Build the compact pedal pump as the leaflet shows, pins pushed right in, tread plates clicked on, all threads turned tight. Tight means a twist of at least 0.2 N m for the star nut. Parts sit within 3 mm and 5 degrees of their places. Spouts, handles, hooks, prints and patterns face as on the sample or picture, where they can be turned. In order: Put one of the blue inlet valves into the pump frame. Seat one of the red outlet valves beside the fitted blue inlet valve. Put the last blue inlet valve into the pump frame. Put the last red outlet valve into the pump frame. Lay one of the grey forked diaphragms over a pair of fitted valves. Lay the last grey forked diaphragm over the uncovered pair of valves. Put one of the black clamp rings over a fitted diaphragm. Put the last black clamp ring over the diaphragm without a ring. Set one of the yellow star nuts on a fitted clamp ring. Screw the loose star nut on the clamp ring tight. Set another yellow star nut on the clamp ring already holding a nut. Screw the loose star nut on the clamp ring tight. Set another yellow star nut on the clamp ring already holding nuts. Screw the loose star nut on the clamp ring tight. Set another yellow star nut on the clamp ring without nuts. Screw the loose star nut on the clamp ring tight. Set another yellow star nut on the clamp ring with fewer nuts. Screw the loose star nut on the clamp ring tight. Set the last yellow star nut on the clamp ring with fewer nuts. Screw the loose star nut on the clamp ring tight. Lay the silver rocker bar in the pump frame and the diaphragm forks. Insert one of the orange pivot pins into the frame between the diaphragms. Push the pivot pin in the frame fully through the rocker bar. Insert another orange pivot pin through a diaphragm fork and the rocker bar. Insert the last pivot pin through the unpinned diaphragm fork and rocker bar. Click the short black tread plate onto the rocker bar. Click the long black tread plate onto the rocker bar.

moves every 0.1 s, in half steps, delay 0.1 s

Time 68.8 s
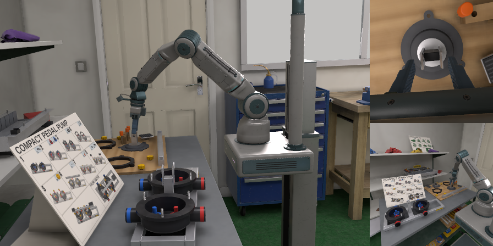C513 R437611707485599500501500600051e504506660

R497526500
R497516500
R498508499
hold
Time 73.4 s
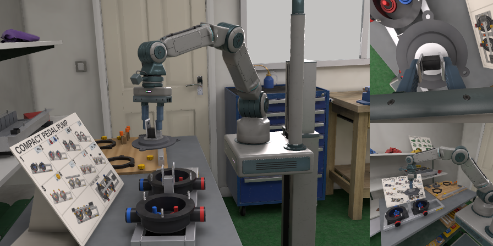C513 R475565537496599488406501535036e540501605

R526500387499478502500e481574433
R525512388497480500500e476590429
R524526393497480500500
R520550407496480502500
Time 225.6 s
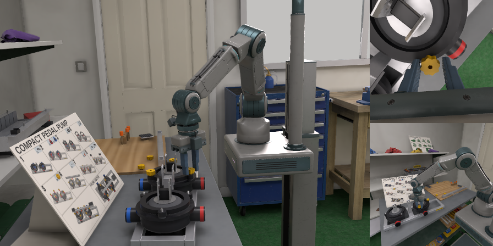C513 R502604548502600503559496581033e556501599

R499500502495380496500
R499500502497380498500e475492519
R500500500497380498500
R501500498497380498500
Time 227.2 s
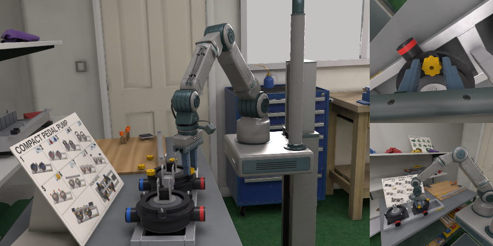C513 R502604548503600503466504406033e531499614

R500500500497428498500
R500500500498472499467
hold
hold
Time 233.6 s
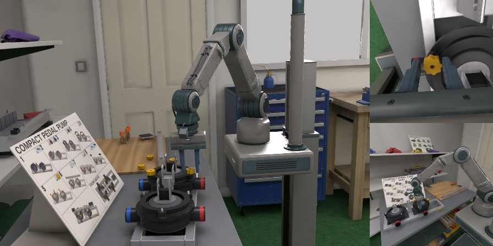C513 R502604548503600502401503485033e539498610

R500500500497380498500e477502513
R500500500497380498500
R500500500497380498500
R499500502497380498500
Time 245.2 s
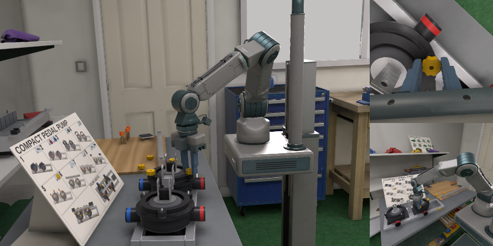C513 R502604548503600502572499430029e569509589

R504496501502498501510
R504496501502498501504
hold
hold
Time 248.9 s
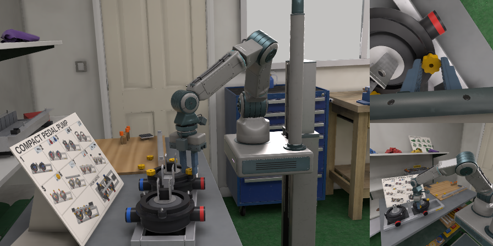C513 R501604548502600501575499434029e569509589

hold
hold
R508496506504498498510
R508496506504498498504
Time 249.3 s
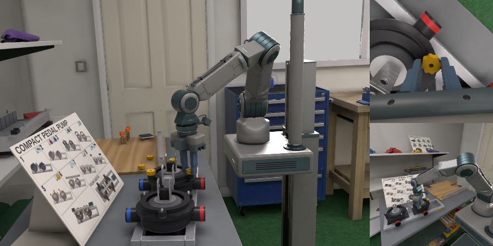C513 R501604548502600501572499430031e569509589

R503498502
hold
hold
hold
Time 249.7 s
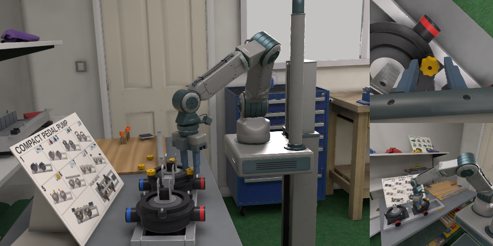C513 R502604548503600503572499431039e569509589

hold
hold
R500500500498476499500
R500500500498430499500
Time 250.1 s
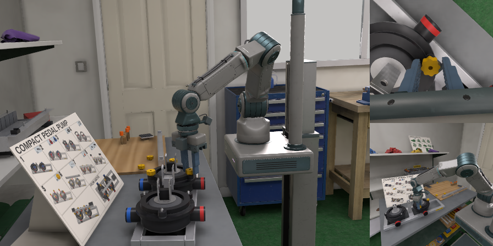C513 R502604548503600503573500432033e569509589

R500500500497396498500e478482519
R500500500495384496500
R498500499495382496500
R500500500495382496500
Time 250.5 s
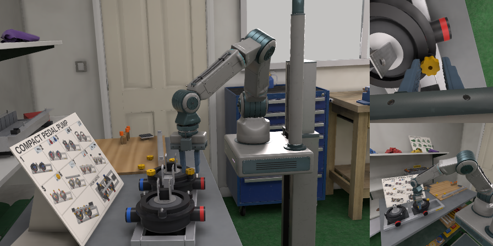C513 R502604548503600503600497496033e563505593

R500500500497382498500
R500498500497382498500
R501498498497382498500e473488519
R500500500495382496500
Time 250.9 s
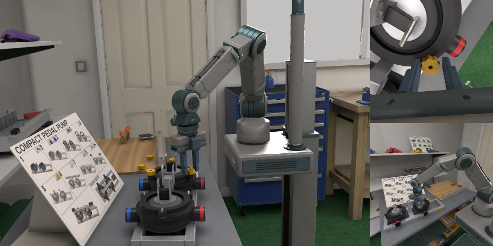C513 R502604548503600503569496572033e557502598

R499502502496382495500
R496500502497382498500
R497498500497382498500
R502500501497382498500e475494516
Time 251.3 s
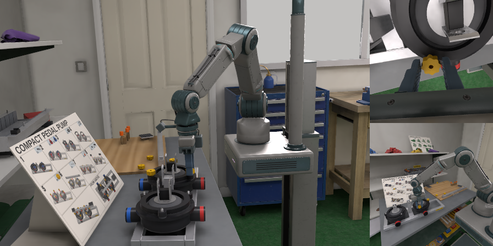C513 R502604548503600502493498600033e551500603

R500500500497382498500
R500500500497382498500
R499500502497382498500
R499500502497382498500
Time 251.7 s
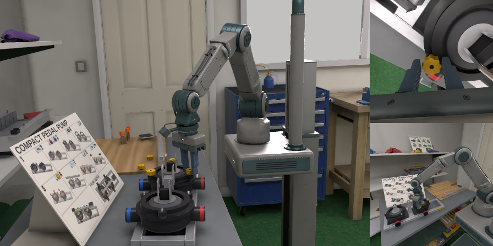C513 R502604548503600502421501561033e545498606

R500500500498408499500
R500500500498452499500
R500500500500486500467
hold
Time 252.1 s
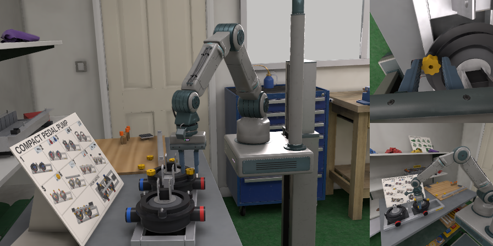C513 R502605548503600502401503512033e542498608

hold
hold
R499500502500524500500
R499500502502566501500
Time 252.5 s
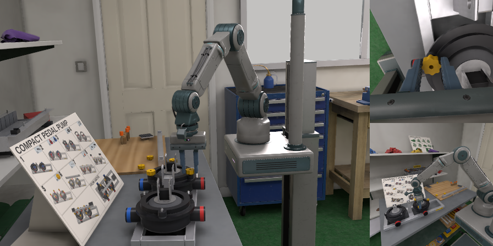C513 R502604548503600502401502514029e542498608

R499500502503598502500e527504481
R499500502503608502500
R499500502505608504500
R499500502505610504500
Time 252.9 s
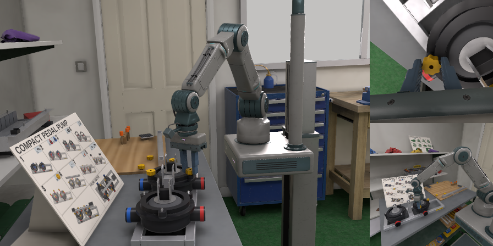C513 R502604548504600501431501572029e547499605

R499500502506610502500
R499500502506610502500e534508475
R499500502508608503500
R499500502508608503500
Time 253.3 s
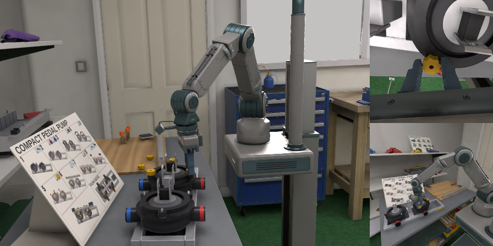C513 R502604548504600501502499600029e553500601

R499498502506586502500
R500498503506546502500
hold
hold
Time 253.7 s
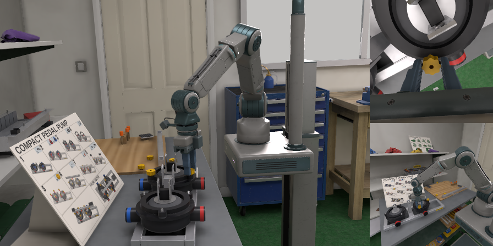C513 R502604548503600501549498587029e556501599

hold
hold
R500498503503544500500
R500498503504590501500
R500498503507614500500
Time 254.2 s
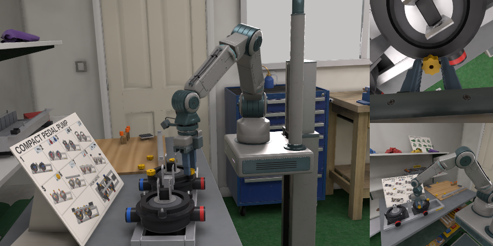C513 R502604548503600501565498576029e558502598

R500498503507614500500e532522471
R500498503506614499500
R500498503504608501500
R500498503504570501500
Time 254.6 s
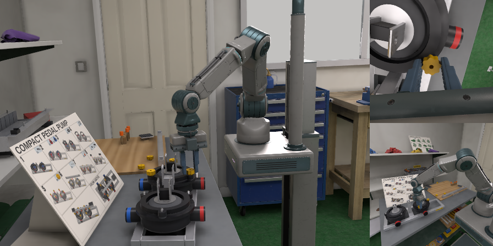C513 R501604548503600502600497506029e564505593

R500498503503528500500
hold
hold
R500498503502532501500
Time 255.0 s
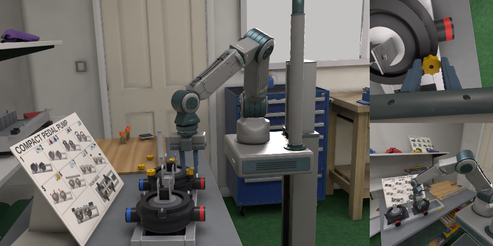C513 R501604548503600502599498484029e565506592

R500498503503566502500
R500498503504584501500
R502498501504580501500
R502498501503552502500e519516485
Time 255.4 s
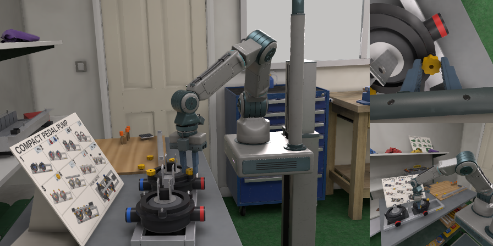C513 R501604548504600502582498443029e568509589

hold
R502498501502504501500
hold
R500498503502500501510
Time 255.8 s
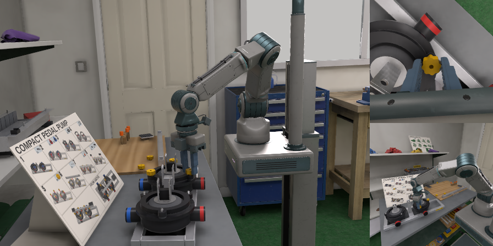C513 R501604548503600502572499431029e569510588

R502498501502500501504
hold
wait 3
R502498501502492501500
R499500502500456500500
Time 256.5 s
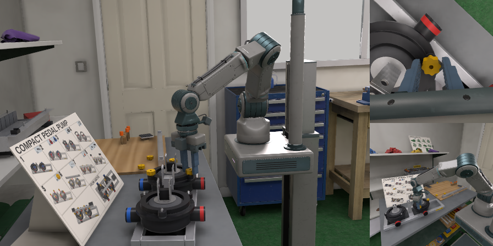C513 R502604548503600502572500431033e569510588

R499500502497416498500
R499500502497394498500
R499500502497390498500
R500500500497390498500
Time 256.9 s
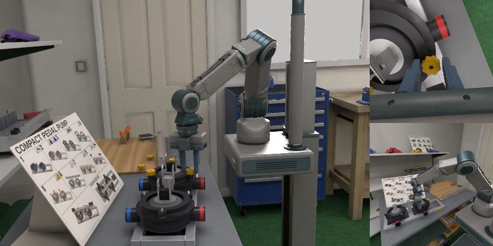C513 R502604548503600503598498482033e564506592

R500500500497390498500e474486518
R500500500497390498500
R500500500497390498500
R499500502498390496500
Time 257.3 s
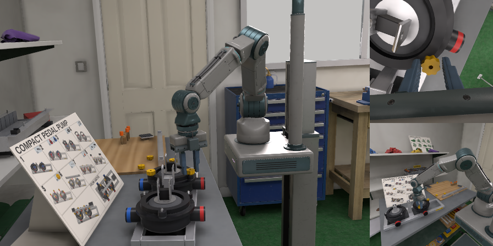C513 R502604548502600502582497557033e559502597

R499500502498390496500
R500500500497390498500
R500500500497398498500
R500498500498434499500
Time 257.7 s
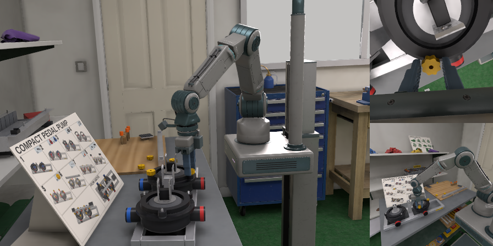C513 R502605548503600503518497598033e553500601

R500500500498474499467
R500500500
hold
R502500501500500500500
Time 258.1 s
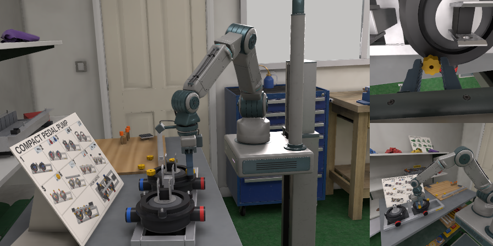C513 R502604548503600502498498600028e552500602

R502500501500506500500
R502500501500534500500e513504490
R502500501502566501500
R502500501503582502500
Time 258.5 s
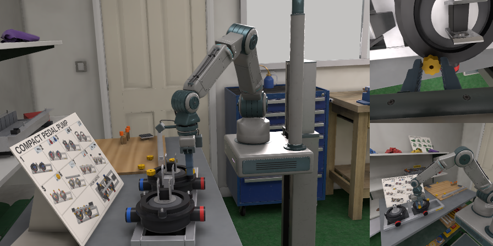C513 R502604548503600502520497598028e554500600

R502500501503586502500
R502500501504588501500
R502500501504584501500
R500500503504556501500
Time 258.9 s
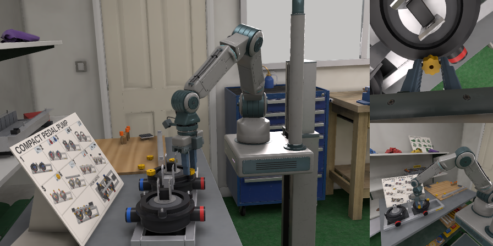C513 R502604548503600501570497571028e558502598

hold
hold
R500500503
R500500503501504498510
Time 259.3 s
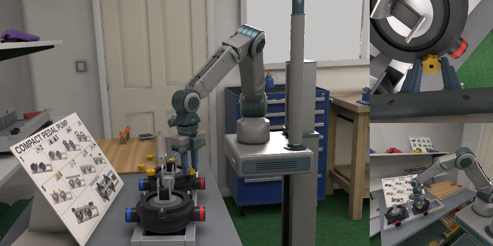C513 R502604548503600502577497564029e558502597

hold
hold
hold
hold
hold
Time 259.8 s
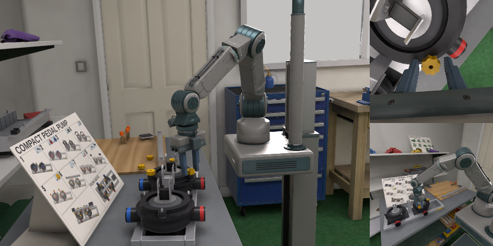C513 R502604548503600502578496563039e558502597

R499482502
R499462502
R495434504500496503500
R489418512501492506500
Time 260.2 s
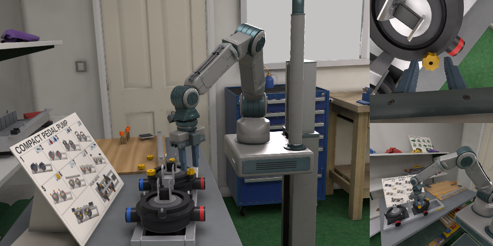C513 R501597549503600502577496564039e559500599

R471416531500490507500
R453426552500488507500e500468543
R435448571500488507500e490474540
R427472580500486507500
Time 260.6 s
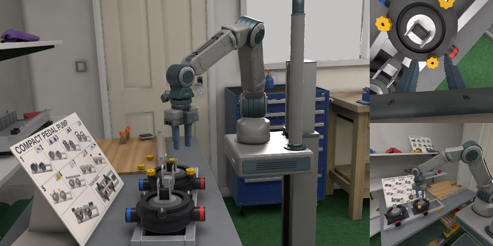C513 R493582558497600502572501570039e559493608

R420490588500484507500
R419500589500484510500
R419508589500484510500
R420512588502484511500
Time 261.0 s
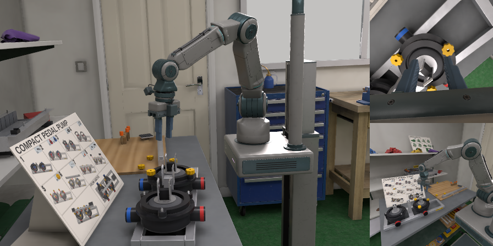C513 R477582576491600501563505577039e553490615

R418516588502484511500
R419518587502482511500
R420518588502482511500
R420520588502482511500
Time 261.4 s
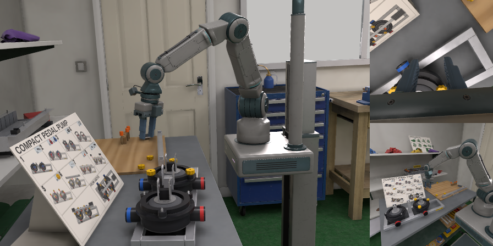C513 R460585594484599500552509585039e545490620

R420520588502482511500
R420520588502482511500
R420520588504482511500
R419520587504482511500e448516518
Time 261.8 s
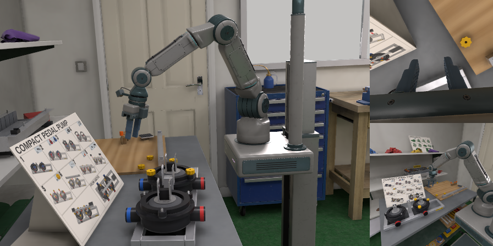C513 R444590612476597499540511591039e535492625

R420520585503482512500
R422522586503482512500
R420522588505482514500
R420522588506484512500
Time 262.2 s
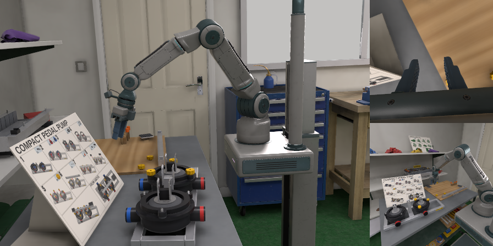C513 R427594630468595498527511596039e523496631

R422522586504484511500
R422520586504484511500
R422522589505484514500
R422522586506484512500
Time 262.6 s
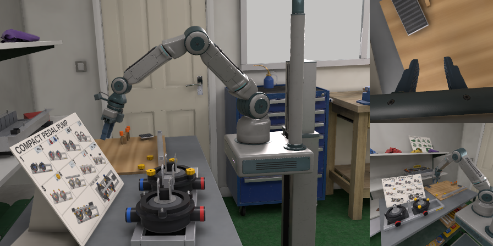C513 R411599648461592497515509598039e510502641

R422522586506484512500
R420522588504484511500
R422524589504486511500
R423524587504488511500
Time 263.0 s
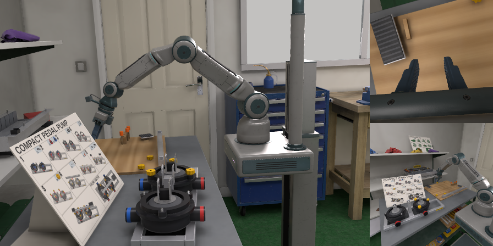C513 R395604666455589496503506600039e499512655

R423524585507488510500
R423524585507488510500
R429524579506490509500
R438524571504490508500
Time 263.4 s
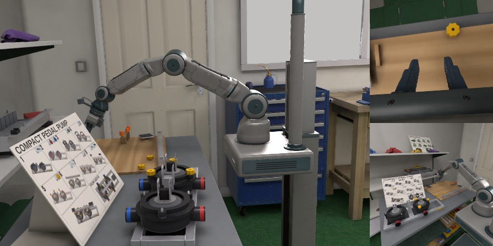C513 R379609683450587496495502600039e489527667

R454520553
R470516533502496504500
R485508513
hold
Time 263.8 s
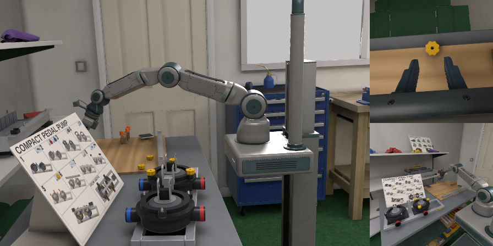C513 R372612691448585495491500600039e485537673

hold
hold
hold
R493510500
R486524499
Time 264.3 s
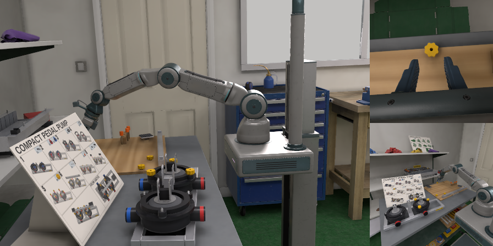C513 R372613691448585495491500600039e484538673

R476542499
R471548498
R474544498
R478536499
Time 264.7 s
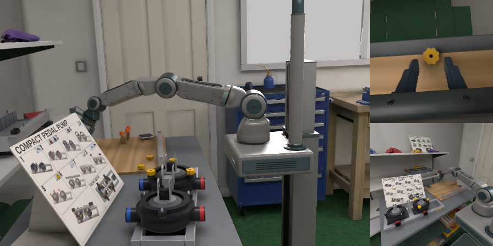C513 R366622690448585495491500600039e481551674

R486522499
R490514500502500501500
R496504499
hold
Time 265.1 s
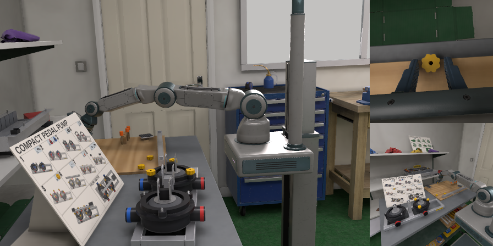C513 R364625690448585496491499600039e479559674

hold
R500500500
R500500500500500500462
hold
hold
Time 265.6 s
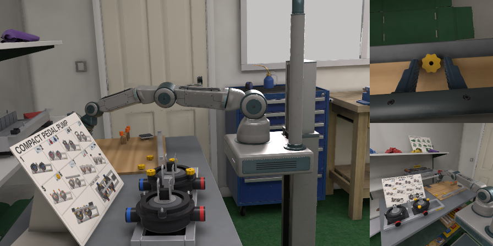C513 R364625690447585496491499600029e480558674

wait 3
R500484500
R501466498500498500500
R508448489502494497500
R518440476506488495500
